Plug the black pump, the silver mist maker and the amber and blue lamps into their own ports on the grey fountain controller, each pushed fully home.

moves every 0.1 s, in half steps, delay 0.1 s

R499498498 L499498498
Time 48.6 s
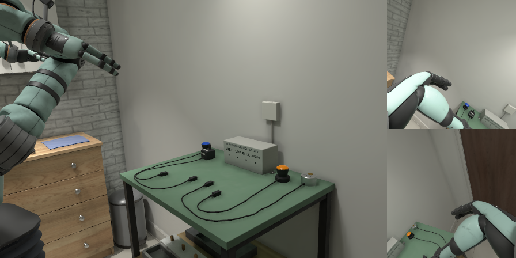C512 R448495413553551568569520431081t513490603i518589604m503590605e407487468 L371489523593535487488496401081t513510603i518411604m503411605e263491534

B501497500
B504491499
B509482497
B513473496
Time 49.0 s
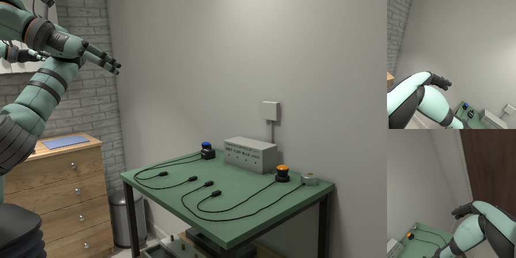C512 R450495412554551567569520430081t513490603i518589604m503590605e409487468 L373488522593534487487496401081t513510603i518411604m503411605e265491534

B516465495
B520458494
B523451494
L499496496 B525446493
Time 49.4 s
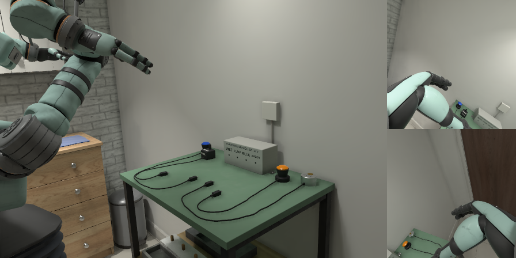C512 R472495406555551566567520429081t513490603i518589604m503590605e432487462 L397489518593535485486496401081t513510603i518411604m503411605e290491532

B526443492
B528440492
B528439492
B528439492
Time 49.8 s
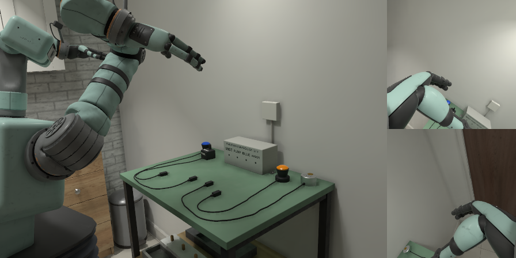C512 R500495398556551565566520427081t513490603i518589604m503590605e461487455 L428489511592535483483496401081t513510603i518411604m503411605e321491527

B527441492
B526444492
B524449493
B521455494
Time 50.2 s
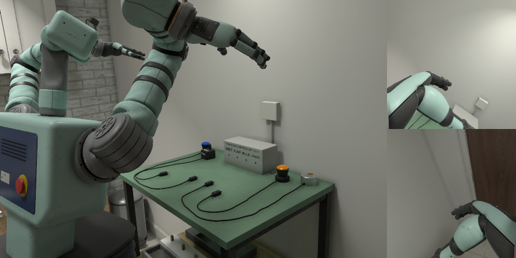C512 R524496390557551564564521426081t513490603i518589604m503590605e482487449 L454489504592535481481496402081t513510603i518411604m503411605e343491524

B517462495
B514470496
B510478497
B506487498
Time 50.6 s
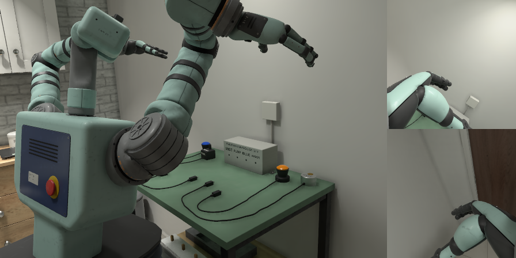C512 R540496384558551563563521425081t513490603i518589604m503590605e501487443 L473489499591535480480496402081t513510603i518411604m503411605e363491520

hold
hold
hold
Lm500502500
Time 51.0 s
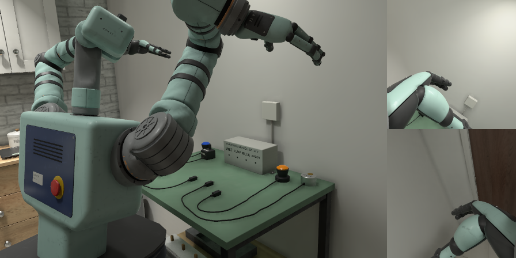C512 R541495383559551563563520425081t513490603i518589604m503590605e505487442 L474488499591535480480496402081t513510603i518411604m503411605e367491520

Li498500500m500517498
Li496500500m500540486
Li496500500m501548466
Li497500500m502534461
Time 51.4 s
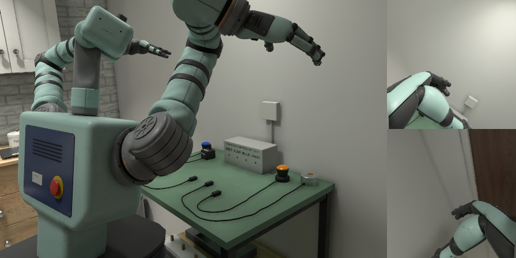C512 R542496383558551563563521425081t513490603i518589604m503590605e505487442 L474489499591535480480496402073t513510603i515411604m503440598e368491520

Lm502514471
Lm501503487
hold
Lt500499500i500501500
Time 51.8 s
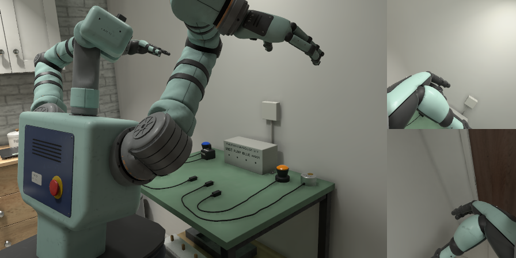C512 R541495383559551563563520425081t513490603i518589604m503590605e505487442 L474489499591535480480496402061t513510603i513411604m505463563e367491520

L502504494504504501500t500494501i500506501
L506512487512508503500t500491499i499511497
L511520484518512503500t500488494i500515489
L516528480522516504500t500487488i500513487
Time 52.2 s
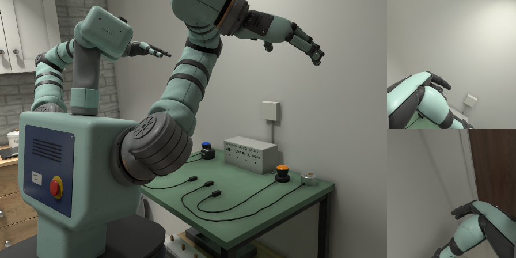C512 R542495383558551563563520425081t513490603i518589604m503590605e505487442 L476492497590538477474503403045t513501603i513424601m505463563e369492521

L519534476526518505500t500489488i501510490
L522538475529520506500t501489492i501510496
L522540475529522506500t501489496i501510499
L519540476529522506500t501490499i500505500
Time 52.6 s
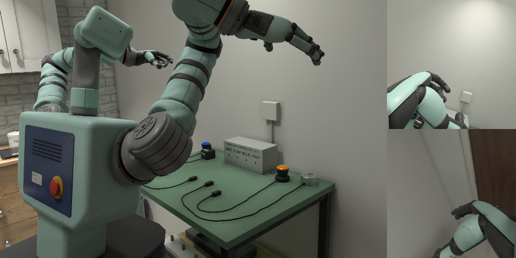C512 R542495383558551563563521425081t513490603i518589604m503590605e505487442 L480501492584547473460522411024t514487591i514438592m505463563e373494524

L519540476529522506500t500496499i500504500
L520540475529522506500
L520542475529522506500
L519542476529522506500t500499500
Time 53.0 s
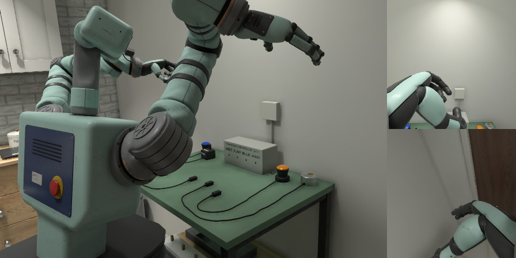C512 R542495383558551563563520425081t513490603i518589604m503590605e505487442 L484509488578556472446536424017t514482590i514441592m505463563e378496526

L521542477529522506500t500498500
L521540477529522506500t500501500e533510510
L519540476529522506500t500501500i500499500e531510509
L517542476530522505500t500499500e531512509
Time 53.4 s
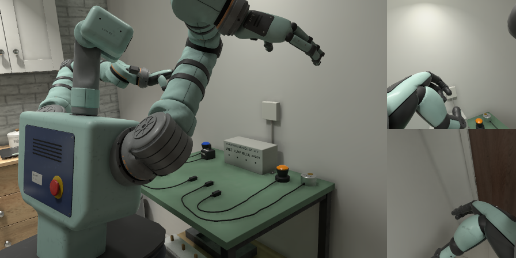C512 R542495383558551563563521425081t513490603i518589604m503590605e505487442 L489520483570566474433549444017t514482590i514442592m505463563e385499528

L517544478529522506500e533514508
L519542478529522506500
L519542478529520506500i500501500
L519544478529520506500
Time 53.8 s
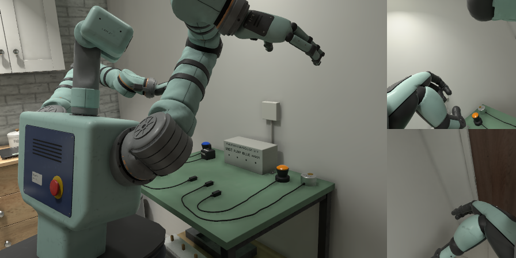C512 R542495383558551563563520425081t513490603i518589604m503590605e505487442 L493530479563575479423555468016t514480590i514441592m505463563e392501530

L516544480529522506500
L516544480529522506500
L516544480529522506500
L516544482529522506500e535502494
